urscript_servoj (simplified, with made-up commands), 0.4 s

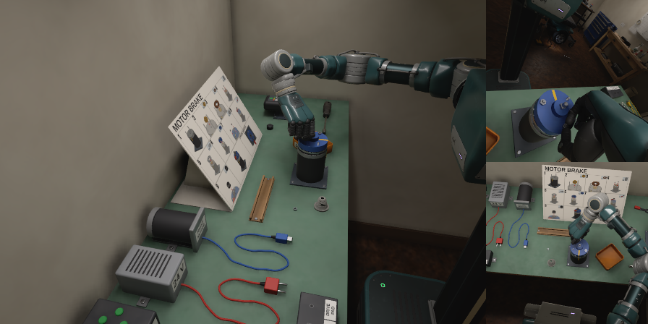R joints 82 30 -69 81 117 -101 -79, 500 -38 140, 0 -1 -100, -72 69 0, 0, tips 17 36 106, 19 57 107, 6 43 73, -10 40 65, -21 39 59. Torso joints 615. Base. Camera 422 813 682, 23 -77 -59, -96 -26 -4
servoj([1.4230, 0.5195, -1.2077, 1.4192, 2.0448, -1.7563, -1.3739])
rq_move(255)
set_thumb([0.017, 0.036, 0.106])
set_index([0.019, 0.057, 0.107])
set_middle([0.006, 0.043, 0.073])
set_ring([-0.010, 0.040, 0.065])
set_little([-0.021, 0.039, 0.059])
set_torso([0.615])
set_base([0.000, 0.000, 0.0000])

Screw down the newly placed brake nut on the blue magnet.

servoj([1.3986, 0.7816, -1.2146, 1.8014, 1.7802, -1.2532, -0.4666])
set_thumb([0.018, 0.044, 0.102])
set_index([0.020, 0.049, 0.104])
set_middle([0.006, 0.043, 0.069])
set_ring([-0.010, 0.040, 0.061])
set_little([-0.020, 0.040, 0.055])
